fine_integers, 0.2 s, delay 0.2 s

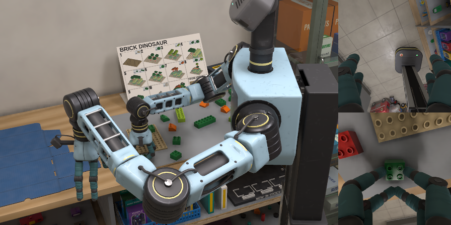R 442 -230 33, 0 0 -100, -99 -17 0, 24, tips 19 -20 130, 19 21 131, -19 5 126, -19 -5 125. L 489 229 297, 0 0 -100, 0 -100 0, 112, tips 19 66 131, 19 -66 131, -19 -66 131, -19 66 131. Base. Camera 184 1136 1012, 9 -87 -49, -100 -9 -4
44184,-23026,3251,-23974,20256,27,2442,1878,-1991,13012,1857,2071,13123,-1857,473,12552,-1857,-495,12531,48925,22897,29670,-31416,-3,35,11170,1857,6611,13104,1857,-6611,13102,-1857,-6611,13103,-1857,6615,13100,0,0,0

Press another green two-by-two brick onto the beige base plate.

44268,-23198,4746,-23967,20261,34,942,1880,1222,11303,1857,-2631,9822,-1857,-2433,10346,-1857,2381,10352,48933,22899,29669,-31412,-2,46,11170,1857,6611,13104,1857,-6611,13102,-1857,-6611,13103,-1857,6615,13100,4,-10,-3
